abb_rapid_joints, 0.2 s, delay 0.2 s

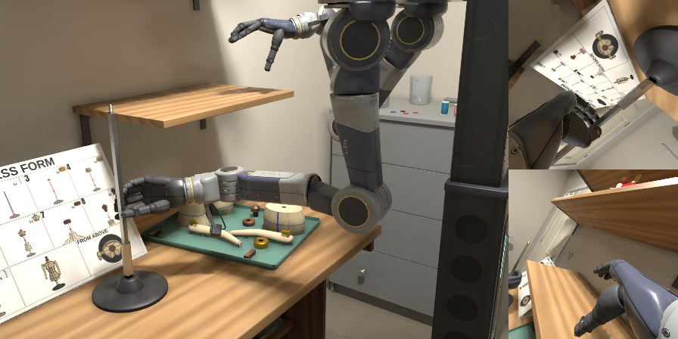R joints 3 37 12 117 57 -94 -19, 484 -97 465, 38 55 -74, 57 49 66, 96, tips 15 -12 123, 21 106 124, 4 106 125, -13 107 122, -28 104 102. L joints 29 -1 -30 85 -91 -45 0, 501 389 179, 16 99 -1, -98 16 10, 5, tips 14 -34 124, 21 -55 126, 4 -54 125, -13 -53 122, -27 -51 109. Torso joints 699. Base. Camera -227 1043 560, 51 -81 -30, -85 -52 -3
T_ROB_R: MoveAbsJ [3.5,37.0,12.4,117.4,56.7,-94.0,-19.4], vmax, fine, tool0;
T_ROB_R: g_MoveTo 96.0;
T_ROB_R: Set_thumb [14.9,-12.0,123.1];
T_ROB_R: Set_index [21.1,105.6,124.2];
T_ROB_R: Set_middle [4.0,106.3,125.3];
T_ROB_R: Set_ring [-12.5,106.7,121.6];
T_ROB_R: Set_little [-28.1,104.4,102.2];
T_ROB_L: MoveAbsJ [29.1,-0.8,-30.3,84.9,-90.5,-45.2,-0.2], vmax, fine, tool0;
T_ROB_L: g_MoveTo 5.5;
T_ROB_L: Set_thumb [14.3,-33.8,124.2];
T_ROB_L: Set_index [21.1,-54.8,126.0];
T_ROB_L: Set_middle [4.3,-53.9,125.3];
T_ROB_L: Set_ring [-12.8,-52.6,121.9];
T_ROB_L: Set_little [-27.2,-50.7,109.1];
Set_torso [698.8];
Set_base [0.0,0.0,0.0];

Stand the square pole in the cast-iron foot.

T_ROB_L: MoveAbsJ [29.0,-0.7,-30.2,82.5,-92.7,-45.4,3.1], vmax, fine, tool0;
T_ROB_L: g_MoveTo 0.0;
T_ROB_L: Set_thumb [16.8,-47.5,120.1];
T_ROB_L: Set_index [20.3,-46.0,122.9];
T_ROB_L: Set_middle [4.6,-51.0,123.5];
T_ROB_L: Set_ring [-12.8,-51.4,121.4];
T_ROB_L: Set_little [-27.9,-51.5,109.0];
